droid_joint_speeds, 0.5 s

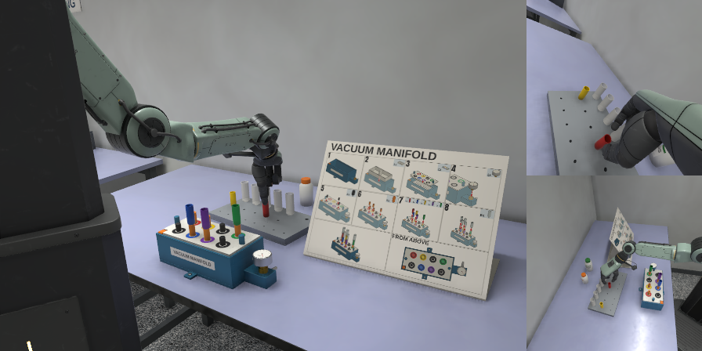R joints 68 28 57 30 -55 -50, 421 -566 89, 6 -4 -100, 88 -48 7, 17, tips 19 31 149, 20 82 150, 8 53 89, -13 48 80. Torso joints 806. Base. Camera -722 -107 545, 88 -35 -31, -39 -92 -6

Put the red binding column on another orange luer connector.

[0.00, 0.04, -0.22, 0.07, 0.15, -0.11, 0.85, 0.000, 0.000, 0.000, 0.000, 0.000, 0.000, 0.000, 0.000, 0.000, 0.000, 0.000, 0.000, 0.000, 0.000, 0.000, 0.000]
